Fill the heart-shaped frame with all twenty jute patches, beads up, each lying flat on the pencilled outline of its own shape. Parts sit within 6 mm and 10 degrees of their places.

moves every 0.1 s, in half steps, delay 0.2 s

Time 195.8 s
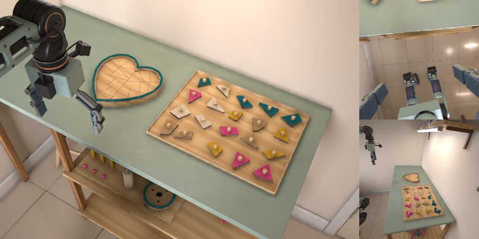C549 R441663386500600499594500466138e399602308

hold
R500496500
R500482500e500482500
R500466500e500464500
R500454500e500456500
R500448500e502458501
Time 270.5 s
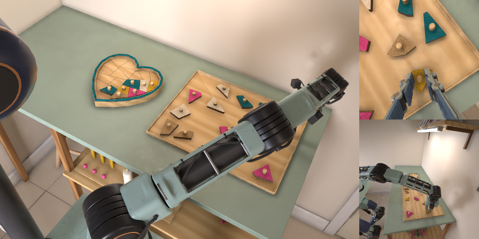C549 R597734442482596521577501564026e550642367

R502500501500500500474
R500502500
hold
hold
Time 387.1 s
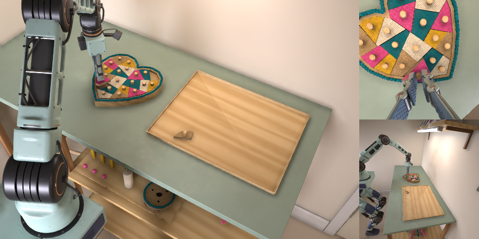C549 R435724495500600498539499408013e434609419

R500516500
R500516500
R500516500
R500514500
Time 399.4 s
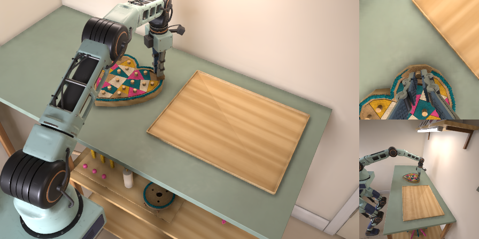C549 R488728508499600499553500415012e460634429

R501498498
R501494498
R500492500
hold
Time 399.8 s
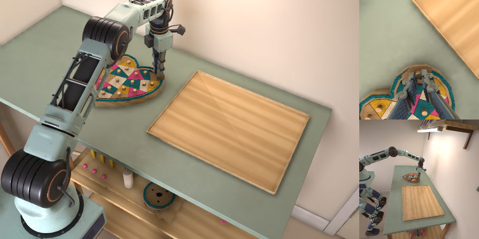C549 R488728507498600499553500415012e460633428

hold
hold
R503500502498500503500
R506504502495500504500
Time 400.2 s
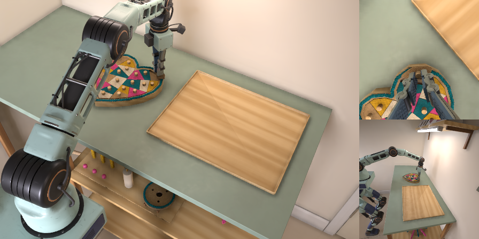C549 R488727507498600498553500415012e460633428

R507510500492500504500
R506512499491500506500
R506512499
R506518499496502502500
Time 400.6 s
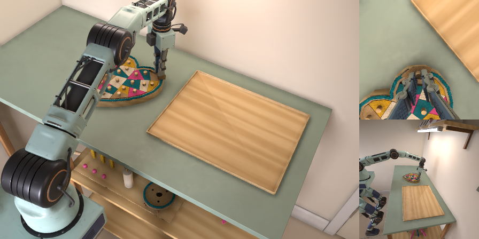C549 R489728508495600494553498415012e462639430

R503524500
R503530500
R502532497
R502538497
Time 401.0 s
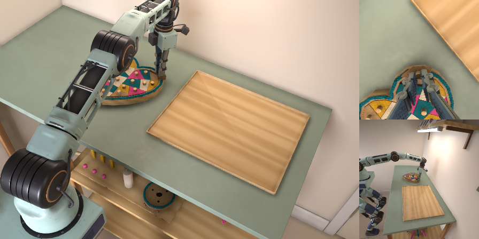C549 R490728508493600493552498415012e463646431

R502542497
R502546497496500499500
hold
hold
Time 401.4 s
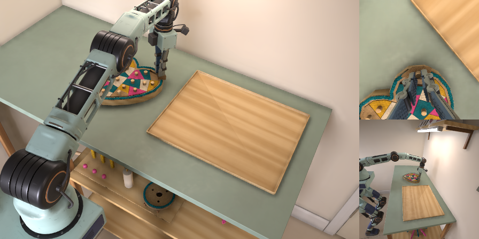C549 R490728508493600494552498415012e463646432

R502536497
R502528497
R502518497
R502510497
R502506497
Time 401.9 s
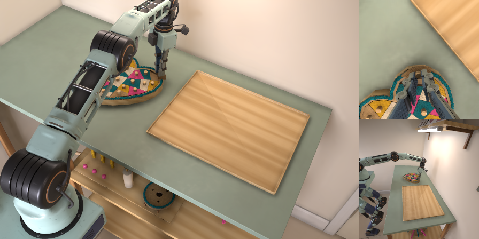C549 R490728508493600494552498415012e463645431

R502504497
hold
hold
R504508498496500499500
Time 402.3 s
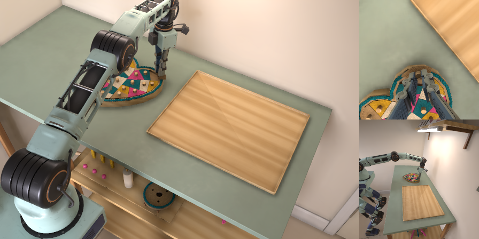C549 R490728508493599492553497415012e463645431

R506510499494500501500
R506514499494500501500
R507520497494500501500
R505526496
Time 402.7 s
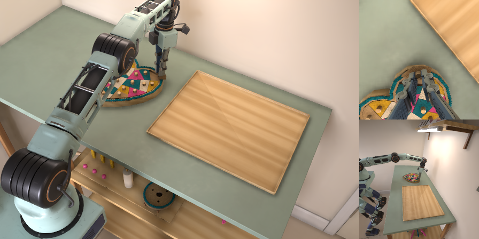C549 R490728508492599491553496415012e463650432

R506530495494502498500
R505532494e500560507
R504538495e496558505
R504544495e499530502
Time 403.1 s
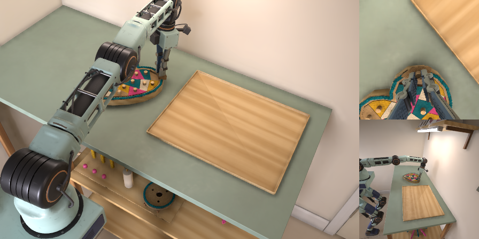C549 R491728508491599490553497415012e464658434

R505548494e497504500
R505552494e497498500
R503556492e496506505
Re496514505
